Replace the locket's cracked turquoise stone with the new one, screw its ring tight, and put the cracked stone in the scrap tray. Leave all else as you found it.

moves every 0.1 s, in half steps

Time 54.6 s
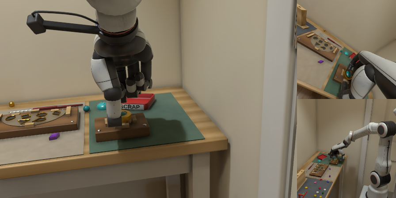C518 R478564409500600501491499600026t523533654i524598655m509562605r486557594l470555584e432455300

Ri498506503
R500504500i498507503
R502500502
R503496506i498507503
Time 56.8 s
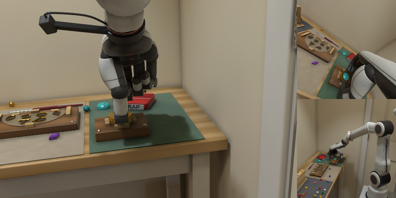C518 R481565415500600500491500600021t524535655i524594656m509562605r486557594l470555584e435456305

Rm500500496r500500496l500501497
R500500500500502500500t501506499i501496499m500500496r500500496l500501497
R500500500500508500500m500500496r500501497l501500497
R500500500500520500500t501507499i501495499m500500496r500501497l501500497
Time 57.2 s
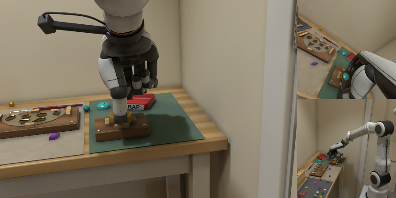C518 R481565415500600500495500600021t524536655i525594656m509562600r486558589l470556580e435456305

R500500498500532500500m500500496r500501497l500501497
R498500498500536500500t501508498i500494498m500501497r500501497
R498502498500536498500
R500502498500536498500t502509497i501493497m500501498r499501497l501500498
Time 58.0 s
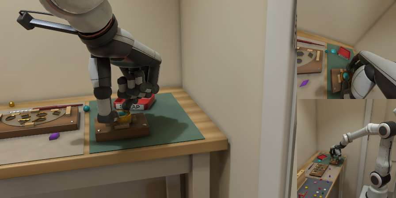C518 R480565414499600500545500590021t519536655i525594656m509563593r485559583l469558575e430455298

R500500498500534498500t506512496i501490497r500501498l501500498
R500500500500530500500t507513496m500501498r500501498
hold
Ri502490496m500501498r500501498l500501499
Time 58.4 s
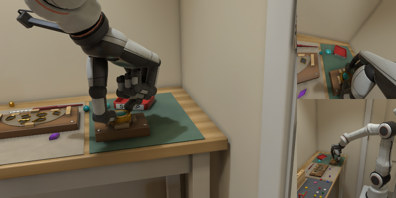C518 R481565414499600500558500582021t520536655i524593656m509564591r486560581l469558573e430455298

R500500500500502498500
hold
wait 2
Rt504507498i500494498
R498498500t500501500i500499500
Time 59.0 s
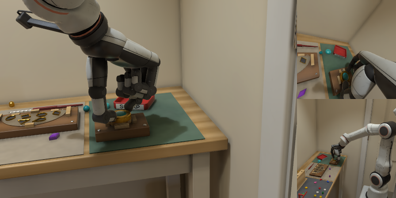C518 R481565414500600500558500582021t520536655i524593656m509564589r486561580l469559572e430455298

Rt500499500i500501500
R500496500t500498500i500502500
R500496500t500497500i500503500
R500492500t502501500i500502500m500499505r500498503l500499502
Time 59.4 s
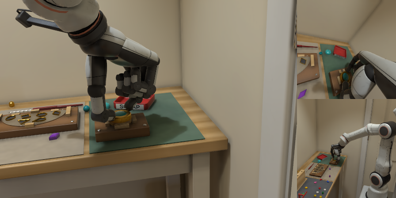C518 R480564414500600500558500581025t520534655i524596657m509564589r486561580l469559573e430455297

R498478500500490500500m500498510r500495505l501497507
R496464509500480500500t503503500m500497511r500498509l501498505
R485466538500476500500m500500508r500499506l502497505
R472478567500474500500i499500500m500500506r500499505l501498504
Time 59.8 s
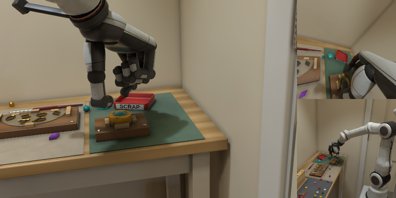C518 R478558420500600500546500589021t523537655i524596657m509562602r486557588l470556579e430455298

R466490584498474502500r500500503l501498504
R462496589500474502500m500500503r500500503
R463498591502474502500r500500503l500500502
R464502587502476502500r500500503l500501502
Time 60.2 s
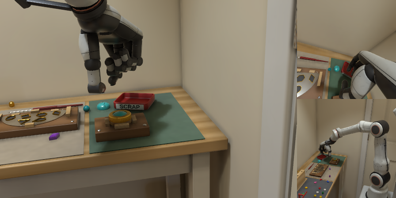C518 R471557439500600499528501596020t523537655i524596657m509562605r486556592l470555583e435457312

R468514578502476502500
R473528560504474501500
R484536534504474501500
R496534511504478501500
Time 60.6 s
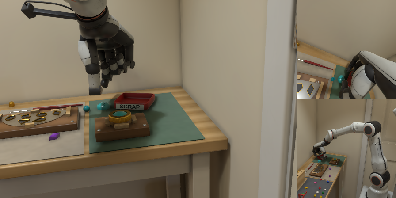C518 R466564450501600499509501600020t523537655i524596657m509562605r486557594l470555584e438460324

R502520500504486501500
R501508496
hold
R500498498
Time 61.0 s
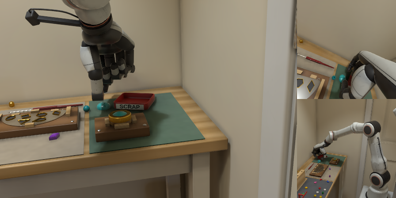C518 R466566450500600500505500600020t523537655i524596657m509562605r486557594l470555584e439461325

R500500498
R500516498
R499530496
R499532496
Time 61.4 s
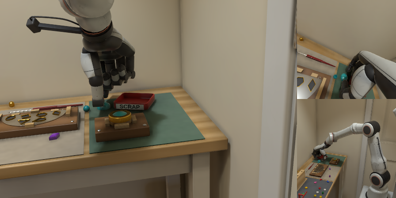C518 R466570450500600500506500600021t523537655i524596657m509562605r486557594l470555584e440461326

R500524498
hold
R500504498
R500498498500500500500
Rt501503500i501497500
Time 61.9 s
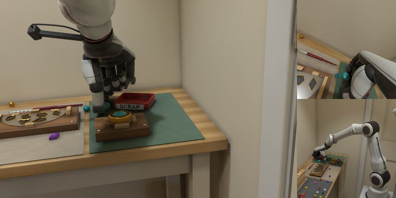C518 R466573450500600500506500600020t523537655i524596657m509562605r486557594l470555584e440462328

Rt501505500i501495500
Ri501495500
Ri500495500
Ri500495500
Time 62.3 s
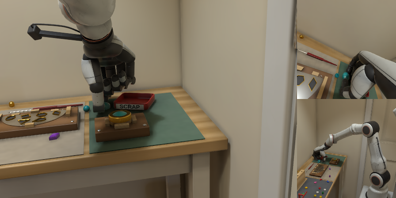C518 R466573450500600500506500600013t524542655i525590657m509562605r486557594l470555584e440462328

Rt500502500i500495500
Rt500503500i501495500
Rt500500499i500498499
Rt500502498i500496498m500500496r500501497l501501497
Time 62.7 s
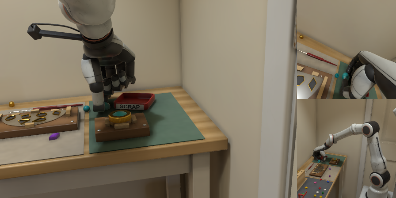C518 R466572450500600500506500600012t524542655i525588657m509562605r486557594l470555584e440462328

Rr500500496l501501496
R500496498t501505498i501496498m500500495r500500496
R500484498m500500495r500500496l501501496
R500470500r500500496
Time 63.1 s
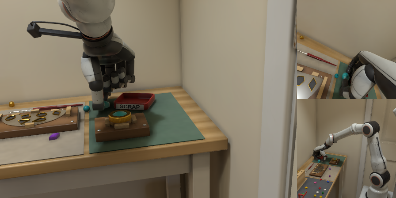C518 R466571450500600500506500600012t525542655i525588657m509562598r486557588l470557579e440461327

R500456500m500500496r500500496l500501497
R500454498m500500496r500501496l500500497
R499468496
Rm500501496r499501497l500501497
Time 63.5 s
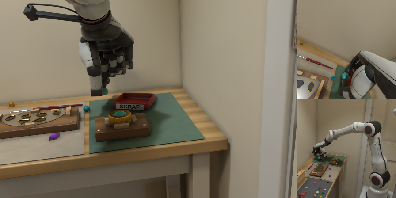C518 R466563449500600500506500600012t525542655i525588657m509562594r486558584l470557576e439460324

hold
Rr499502498
R502496500500498500500
R513482502498486500500
R525468505500472500500
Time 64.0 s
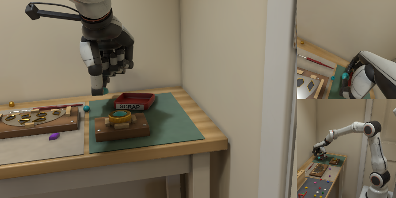C518 R467562450500600500502500600012t525542655i525588657m509563591r486559582l469558574e440461325

R549472511500466502500
R568488515500466502500
R575510518500466502500
R566524516500466502500
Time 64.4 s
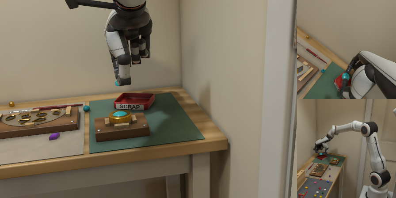C518 R480560453500600500476500597012t525542655i525588657m509563591r485559582l469558574e448465333

R543538510500466500500
R517542503500466500500
R502538500500466500500
R502526498500470500500
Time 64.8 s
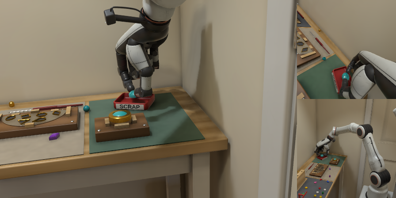C518 R485568455500600500451500587012t525542655i525588657m509563591r485559582l469558574e457473342

R500512498500482500500
hold
R498498498500500502500
hold
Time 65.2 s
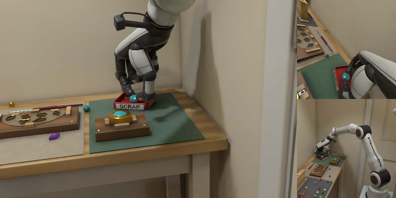C518 R485570455500600500444500583012t525542655i525588657m509563591r485559582l469558574e458475344

R500498498
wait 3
R500500498
R500504498502500498500
R500504498
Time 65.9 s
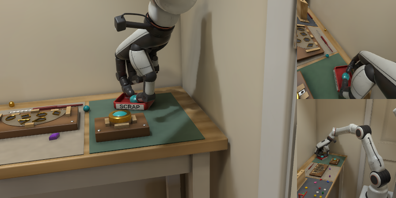C518 R486571455500600500444500583012t525542655i525588657m509563591r485559582l469558574e458475344

R500498498500500500500
hold
hold
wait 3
R500496498i500496499
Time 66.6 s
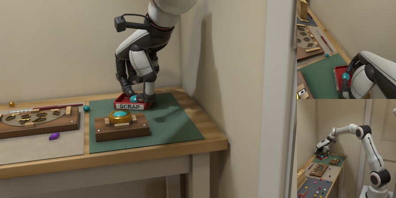C518 R486571455499600500444500583012t525542655i525588656m509563591r485559582l469558574e458475344

Rt500502499i500498499
R500494498t500499500i500501500
hold
R500494498t500498500i500502500
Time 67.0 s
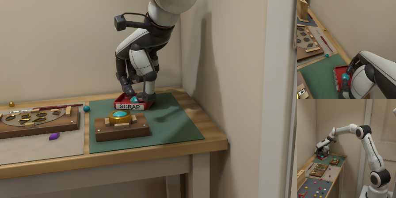C518 R486570455500600500444500583013t525541655i525588657m509563591r485559582l469558574e458475344

R500494498t500497500i500505500m500499505r500498503l501498503
R500488498t499499500i499505500m500500508r500498506l500498505
R498480498m500500509r500499505
R498472498m500500508r500500503
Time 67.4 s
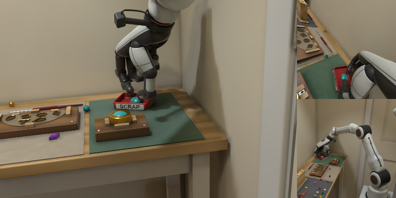C518 R486568455500600500444500583017t524539655i524593657m509563599r486558587l469556578e458475344

R497464496t500499500i500502500m500499506r500500503l501500502
R496444493t499493500i499507500m500500503l501500502
R491426485t496488508i497512508m500500502r500500503l501500502
R480426471t495489510i498510510r500500503l500500502
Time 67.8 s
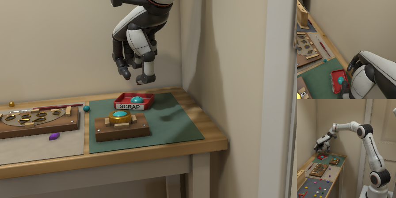C518 R485557453500600500444499583027t523533657i523601659m509562605r486558590l469556581e456472341

R471438459t496494508i499506508r500500503l500500502
R471454459t499499503r500500503l500500502
R477466468t500500501l501500502
R488484482
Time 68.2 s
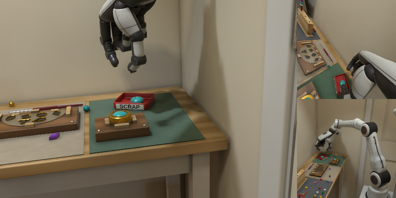C518 R479546446500600501444499583036t519527665i522607667m509562606r486557593l469556583e451465332

Rt502498500l501499501
R500500498
hold
hold
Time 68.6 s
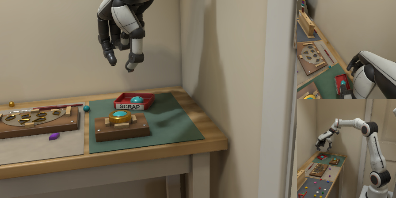C518 R479545445500600500444500583037t521526665i522607667m509562606r486557594l470555584e450465332

hold
hold
hold
hold
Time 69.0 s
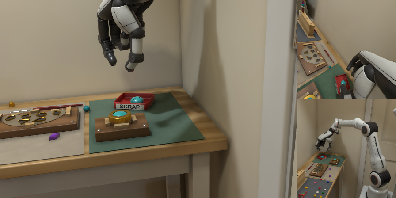C518 R479546445500600500444500583037t521526665i522607667m509562606r486557594l470555584e450465332

hold
hold
hold
hold
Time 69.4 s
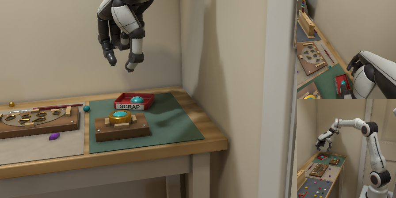C518 R479546445500600500444500583037t521526665i522607667m509562606r486557594l470555584e450465332

done
